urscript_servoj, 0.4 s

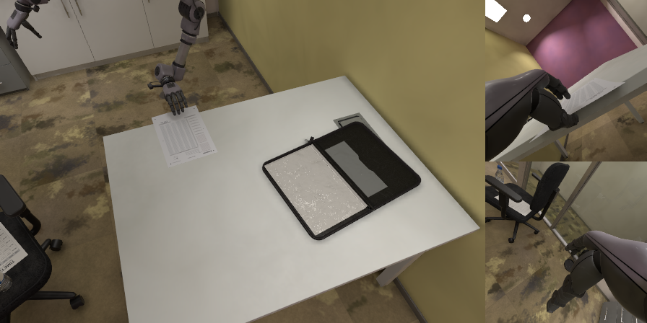R joints 5 15 98 14 -65 2, 512 -355 934, 0 0 -100, 100 0 0, 96, tips 15 -12 123, 26 105 124, 5 106 125, -16 106 122, -40 102 103. L joints -23 -2 56 -104 -73 147, 213 385 784, 24 66 -72, -25 -67 -70, 41, tips 19 -26 125, 23 -77 126, 5 -87 125, -14 -87 122, -36 -87 109. Torso joints 600. Base. Camera 720 1375 1811, -41 -45 -79, -73 68 -1
servoj([0.0806, 0.2553, 1.7023, 0.2375, -1.1334, 0.0364]) # right
rq_move(0) # right
set_thumb([0.015, -0.012, 0.123]) # right
set_index([0.026, 0.105, 0.124]) # right
set_middle([0.005, 0.106, 0.125]) # right
set_ring([-0.016, 0.106, 0.122]) # right
set_little([-0.040, 0.102, 0.103]) # right
servoj([-0.4005, -0.0317, 0.9705, -1.8142, -1.2719, 2.5733]) # left
rq_move(145) # left
set_thumb([0.019, -0.026, 0.125]) # left
set_index([0.023, -0.077, 0.126]) # left
set_middle([0.005, -0.087, 0.125]) # left
set_ring([-0.014, -0.087, 0.122]) # left
set_little([-0.036, -0.087, 0.109]) # left
set_torso([0.600])
set_base([0.000, 0.000, 0.0000])

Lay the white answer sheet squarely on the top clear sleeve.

rq_move(189) # left
set_thumb([0.021, -0.039, 0.124]) # left
set_index([0.023, -0.068, 0.124]) # left
set_ring([-0.015, -0.088, 0.122]) # left
set_base([0.000, 0.000, 0.0001])
